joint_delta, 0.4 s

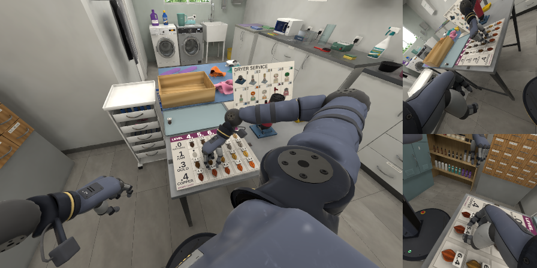R joints 74 94 -100 120 125 -54 -49, 294 -298 40, -36 19 -91, 48 88 0, 9, tips 15 31 125, 15 65 126, 7 45 63, -10 43 56, -22 42 51. L joints 90 46 -99 132 71 -45 21, 374 28 110, 2 -4 -100, -31 95 -5, 18, tips 15 -23 124, 15 -70 125, 6 -44 75, -10 -40 66, -22 -39 59. Torso joints 660. Base. Head -43 46. Camera 109 -55 552, 51 -47 -72, -68 -73 0

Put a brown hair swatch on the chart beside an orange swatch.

R495502496498505512502491t501512497i501488497m500500500r500500500l500500500 L500500500500500500500499t500499500i500500500m500501500r500500499l501500501 B500500500
